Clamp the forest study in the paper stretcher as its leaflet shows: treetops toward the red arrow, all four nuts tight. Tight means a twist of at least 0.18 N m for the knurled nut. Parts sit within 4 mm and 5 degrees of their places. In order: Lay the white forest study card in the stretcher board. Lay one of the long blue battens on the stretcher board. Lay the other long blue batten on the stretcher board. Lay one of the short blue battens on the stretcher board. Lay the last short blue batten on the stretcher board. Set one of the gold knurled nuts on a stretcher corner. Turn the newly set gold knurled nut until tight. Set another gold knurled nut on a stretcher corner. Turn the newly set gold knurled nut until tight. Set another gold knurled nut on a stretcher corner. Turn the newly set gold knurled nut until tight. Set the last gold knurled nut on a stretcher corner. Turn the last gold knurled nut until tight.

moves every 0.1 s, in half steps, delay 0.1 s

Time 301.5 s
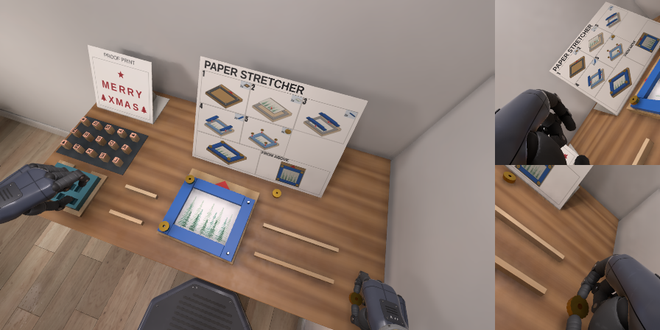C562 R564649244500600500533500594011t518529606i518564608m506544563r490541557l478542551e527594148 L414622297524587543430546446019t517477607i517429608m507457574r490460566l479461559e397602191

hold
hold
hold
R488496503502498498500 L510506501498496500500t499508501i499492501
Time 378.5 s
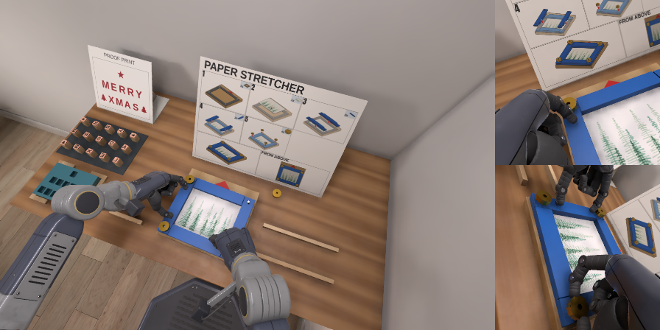C562 R494660270499600500457500590005t506533607i529560608m506544569r490541563l479541556e518611172 L457656304539591484464500407047t516496624i515411624m507457574r490460566l479461559e404614214

Rt508503498i494497498
Rt509503497i494496497
Rt510503497i494496497 Li500501500
Rt510503497i495495497
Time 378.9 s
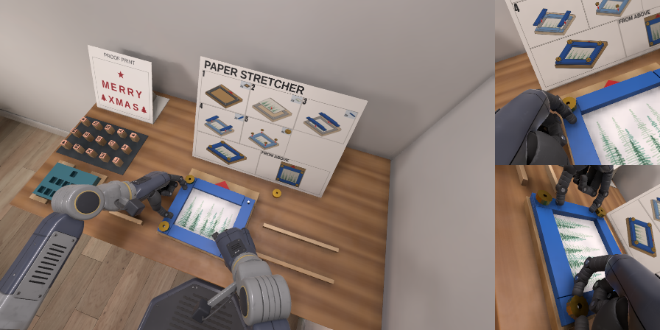C562 R494660270499600500457500590007t509533607i524564608m506544569r490541563l479541556e518611172 L457656304539591484464499407047t516496624i514411623m507457574r490460566l479461559e405614214

Rt509503497
Rt507503498i499494498 Lt495498500
Rt506501499i500497499 Li501500501
Rt505497500i499502500
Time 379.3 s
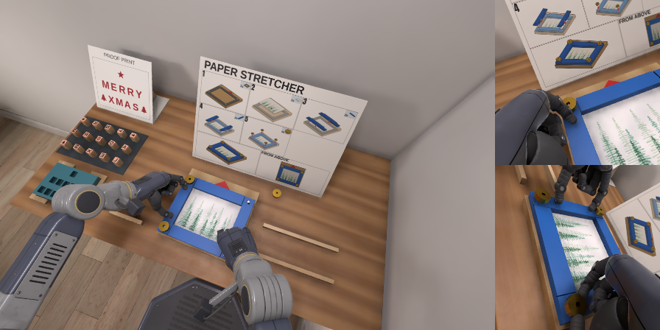C562 R494660271499600500457499590008t514531606i518564608m506544569r490541563l479541556e518611172 L457656304539591484464499407047t516496624i514412623m507457574r490460566l479461559e405614214

Rt506495500i499505500
Lt495498500i500499501
Rt501498500 Lt495498500
hold
